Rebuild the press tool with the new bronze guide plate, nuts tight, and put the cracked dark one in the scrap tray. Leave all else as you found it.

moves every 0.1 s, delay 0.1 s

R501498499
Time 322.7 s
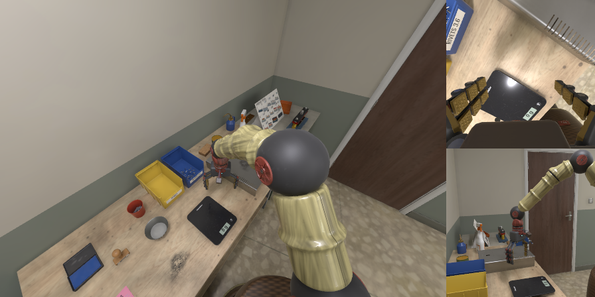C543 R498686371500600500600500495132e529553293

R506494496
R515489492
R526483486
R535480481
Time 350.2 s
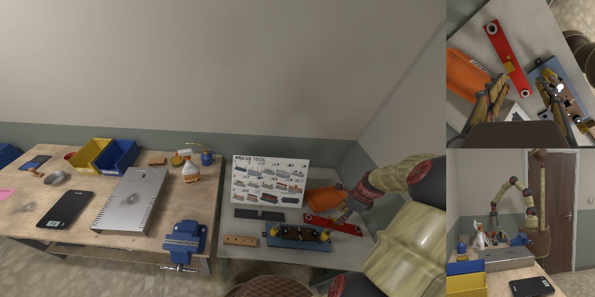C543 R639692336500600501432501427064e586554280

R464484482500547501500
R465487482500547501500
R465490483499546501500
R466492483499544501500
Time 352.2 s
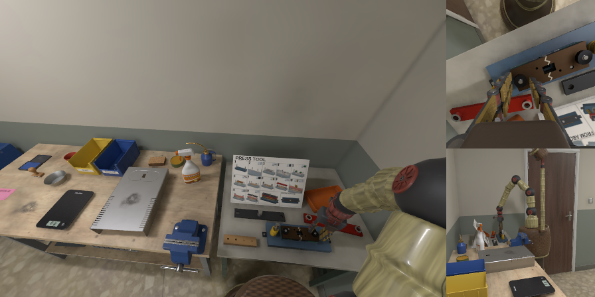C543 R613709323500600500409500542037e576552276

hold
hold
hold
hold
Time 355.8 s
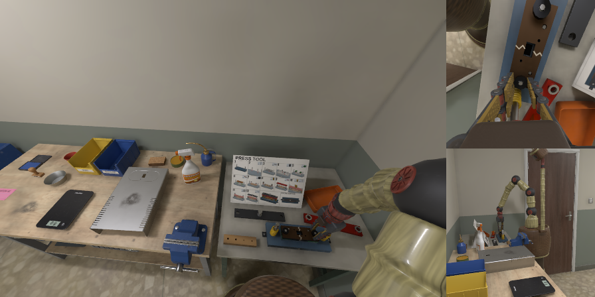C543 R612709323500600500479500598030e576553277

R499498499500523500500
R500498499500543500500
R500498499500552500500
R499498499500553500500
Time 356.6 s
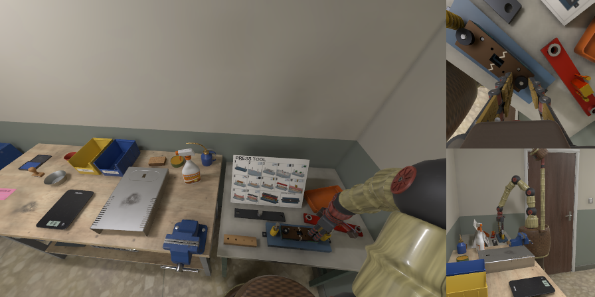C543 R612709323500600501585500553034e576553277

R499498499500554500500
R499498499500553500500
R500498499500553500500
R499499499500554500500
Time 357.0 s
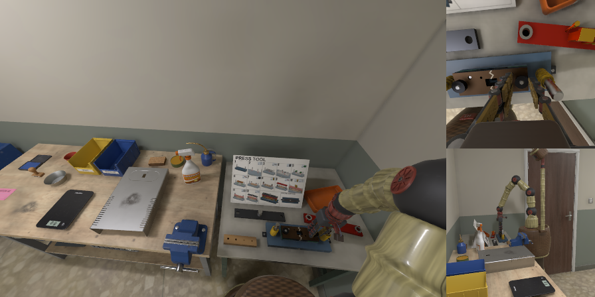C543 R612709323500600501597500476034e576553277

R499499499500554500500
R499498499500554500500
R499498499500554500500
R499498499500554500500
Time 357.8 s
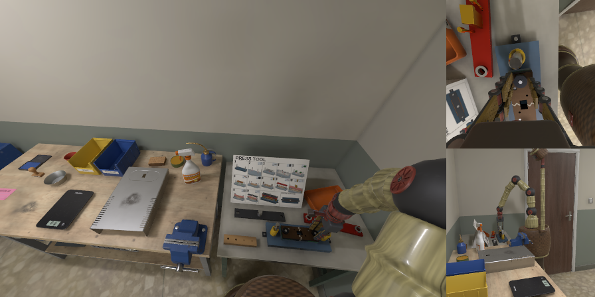C543 R612709323500600500473500404034e576553277

R499498499500554500500
R499499499500554500500
R499499499500554499500
R499498499500554499500
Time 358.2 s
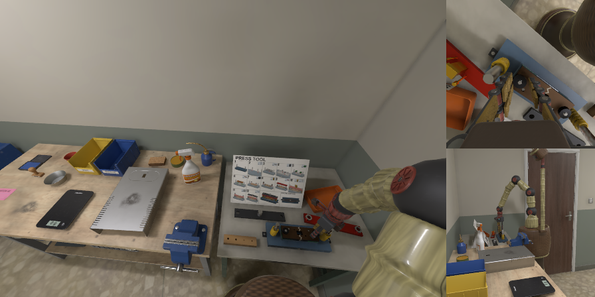C543 R612709323500600500412500452034e576553277

R499498500501554500500
R499498499501550500482
R500499499500533500500
R500499499500514500500
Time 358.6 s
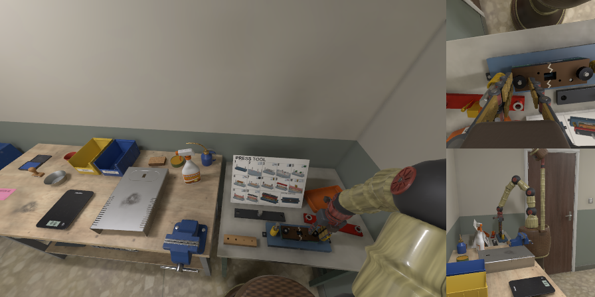C543 R612709323500600501403500525034e576553276

hold
hold
hold
R499498499
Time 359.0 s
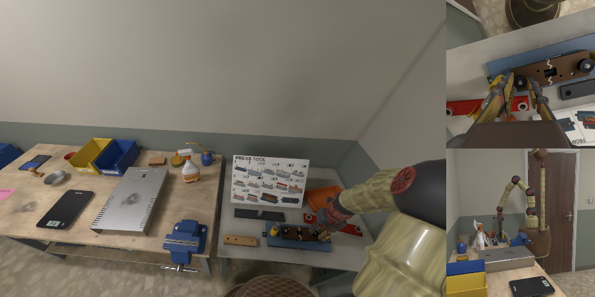C543 R613709323500600501405500531028e576553276

hold
hold
R499498499500477500500
R499498499500455500500
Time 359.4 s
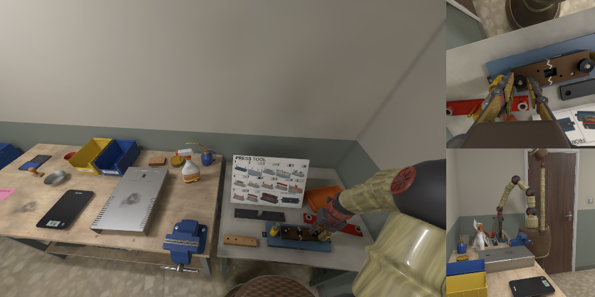C543 R613709323500600501404500527027e576553276

R499498499500446500500
R499498499500445500500
R499498499500445500500
R499498499500445500500
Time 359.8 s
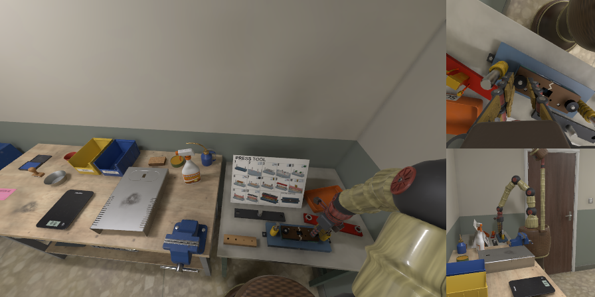C543 R613709323500600500413500450027e576553277

R499498500500445500500
R499498500500445500500
R499498500500445500500
R499498500500445500500
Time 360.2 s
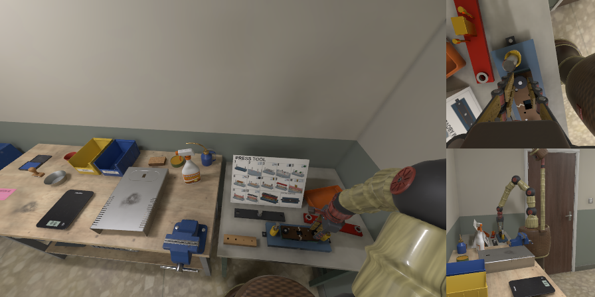C543 R613709323500600500477500403027e576553277

R499498500500445500500
R498498500500444500500
R498498500500444500500
R498498500500445500500
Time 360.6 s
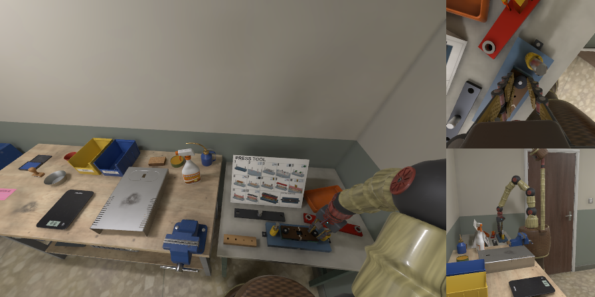C543 R613709323500600500556500417027e576553277

R498499500500445500500
R498499499500445500500
R498499499500445500500
R498499499500445500500
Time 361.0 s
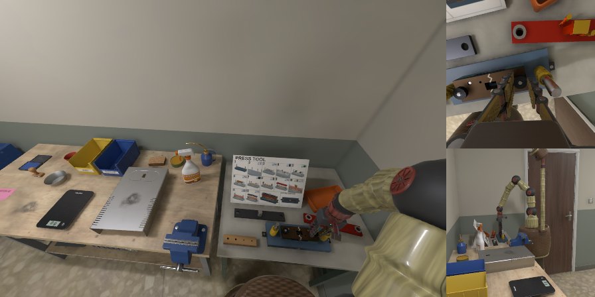C543 R613709323500600500599500485027e576553277

R498499499500445500500
R498499499500445500500
R498499499500445500500
R498499499500445500500
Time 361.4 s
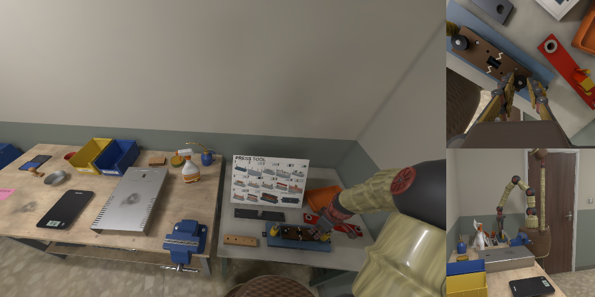C543 R613709323500600501579499562027e576553276

R498499499500445500500
R498499499500445500500
R498499498500445500500
R498499498500448500514
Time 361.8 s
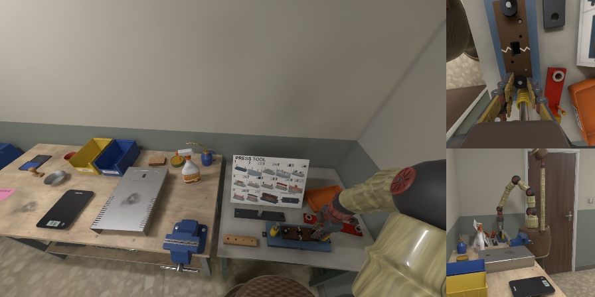C543 R613709324500600501509499600027e576553276

R498498498500466500506
R497498499500486500500
hold
R497498499500503500500
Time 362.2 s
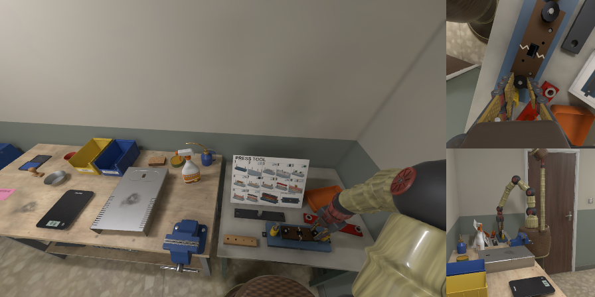C543 R612709323500600501467500595028e575553276

R499498499500522500500
R500498499500543500500
R500498499500552500500
R499498499500554500500
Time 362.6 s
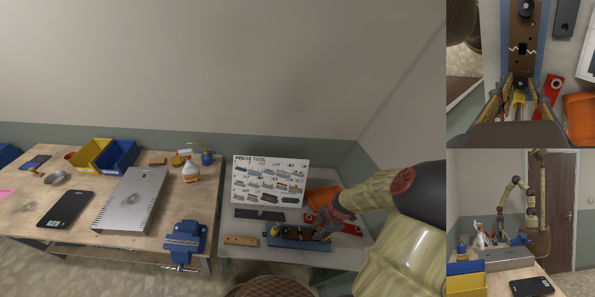C543 R612708323500600500509500600033e576553276

R499499499500554500500
R499499499500554500500
R500499499500554500500
R500498499500554500500
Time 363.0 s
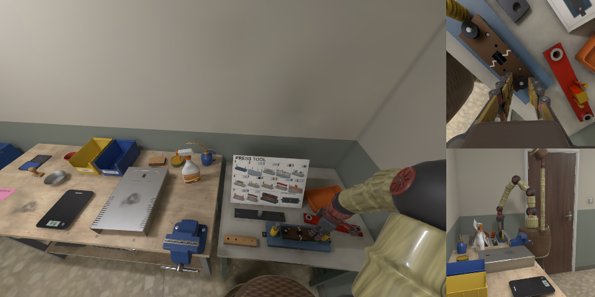C543 R612708323500600500578500563033e576553276

R499498499500554500500
R499498499500553500500
R499499499500553500500
R499499499500554500500
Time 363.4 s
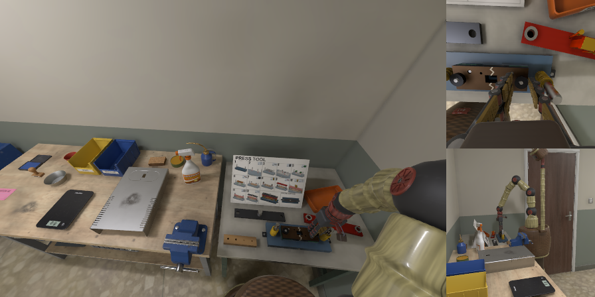C543 R612708323500600500599500488033e576553276

R499498499500554500500
R499498499500554500500
R499498499500554500500
R499498499500554500500
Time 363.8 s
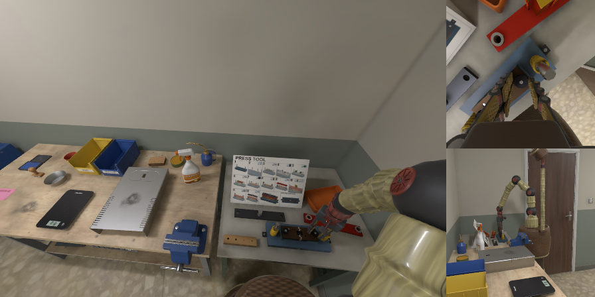C543 R612708323500600500560500420033e576553276

R499498499500554500500
R499499499500554500500
R499499499500553500500
R499498499500553500500
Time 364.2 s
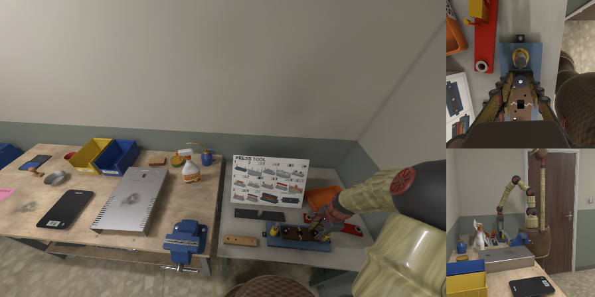C543 R612709323500600500485500401033e576553276

R500498499500554500500
R500498499500554499500
R499499499500554499500
R498499499501554500500
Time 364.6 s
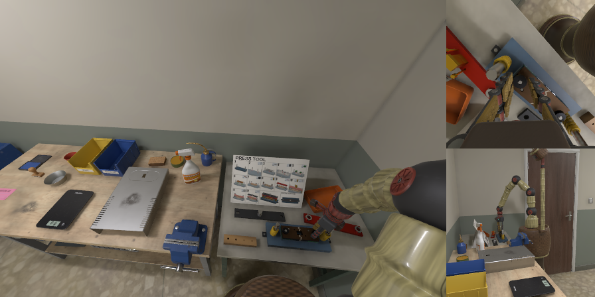C543 R612708323500600500418500442033e576553276

R499498499501554500500
R500498499500550500483
R500498499500533500500
R500499499500514500500
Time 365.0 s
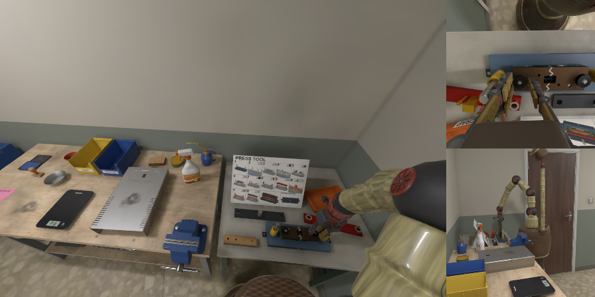C543 R612708323500600500401500513033e576553276

hold
hold
hold
hold
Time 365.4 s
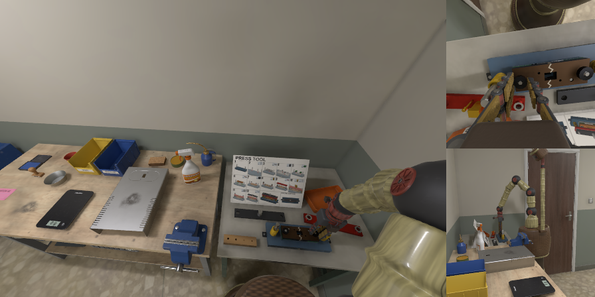C543 R613709323500600500402500519028e576553276

hold
hold
R499498499500478500500
R499498499500455500500
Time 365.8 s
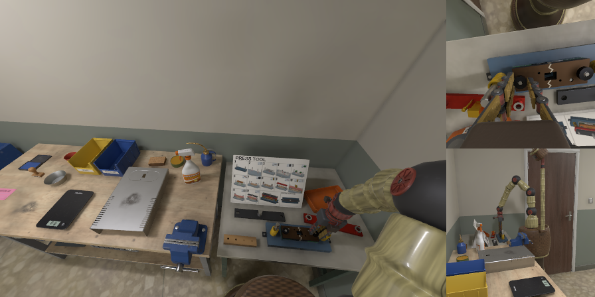C543 R613709323500600500401500515027e576553276

R499498499500445500500
R499498500500445500500
R499498500500445500500
R499498500500445500500
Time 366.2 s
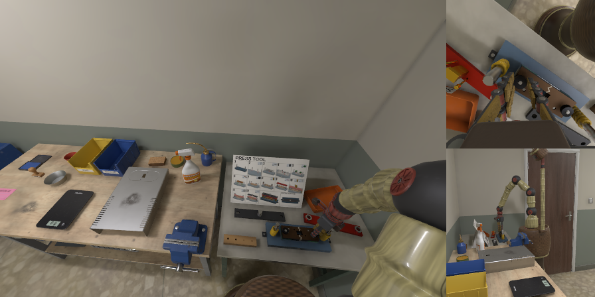C543 R613709323500600500420500440027e576553276

R499498500500445500500
R499498500500445500500
R499498500500445500500
R498498500500445500500
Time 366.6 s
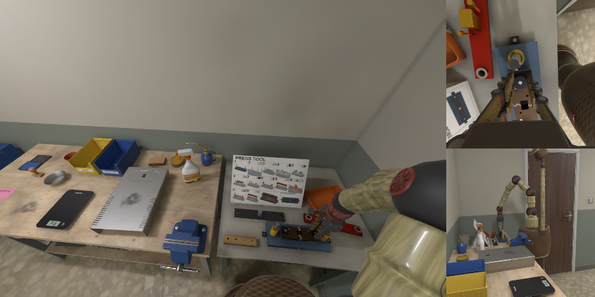C543 R613708323500600500489500401027e575553276

R498498500500445500500
R498498500500445500500
R498499500500445500500
R498499500500445500500
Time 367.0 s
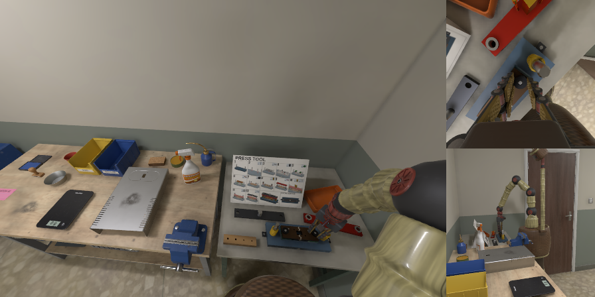C543 R613708323501600500565500424027e575553276

R498499499500445500500
R498499499500445500500
R498499499500445500500
R498499499500445500500
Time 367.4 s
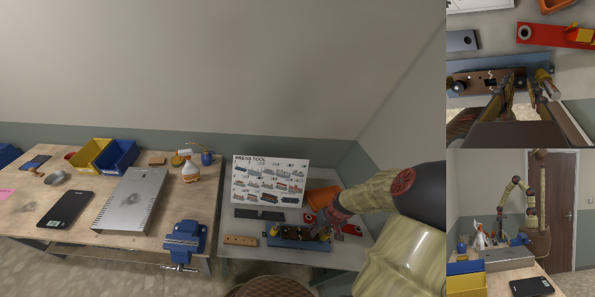C543 R613708323500600501600500496027e575553276

R498499499500444500500
R498499499500444500500
R498499499500445500500
R498499499500445500500
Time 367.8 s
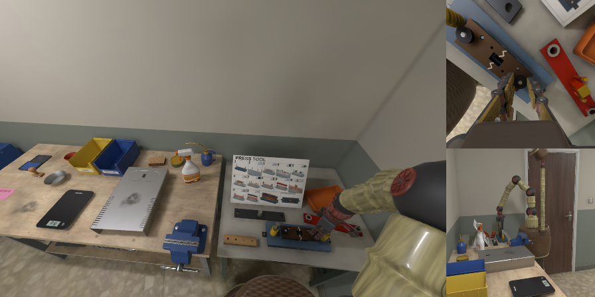C543 R613708323500600501571499571027e576553276

R498499499500445500500
R498499498500445500500
R498499498500445500500
R498499498500448500515
